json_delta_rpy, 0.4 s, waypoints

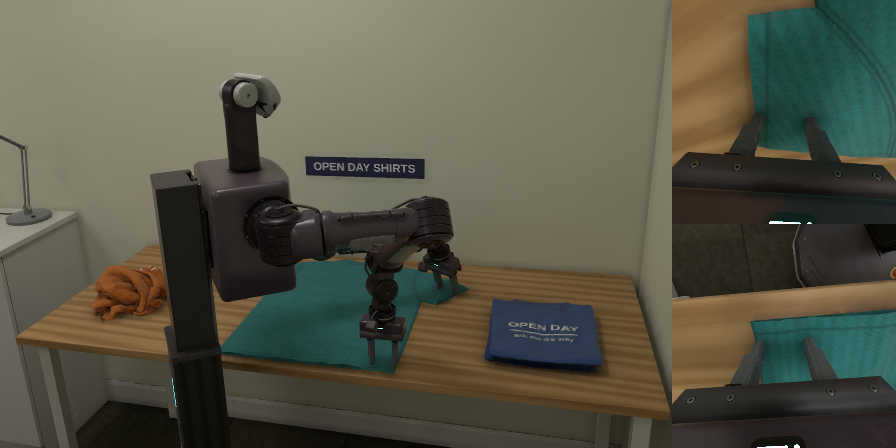R 356 -58 14, 0 1 -100, -82 57 0, 47. L 710 260 17, 28 12 -95, -39 92 0, 50. Base. Camera -227 -1483 938, 30 89 -33, 94 -33 -5

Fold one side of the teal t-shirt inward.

{"right": {"position": {"x": 1.0, "y": -0.9, "z": -2.6}, "rotation": {"roll": -0.1, "pitch": -0.2, "yaw": 0.0}, "grip": 0.45}, "left": {"position": {"x": -0.5, "y": -0.7, "z": -3.2}, "rotation": {"roll": 0.0, "pitch": 0.1, "yaw": 0.0}}, "base": {"forward": -0.2, "left": -0.1, "turn_left": 0.0}}
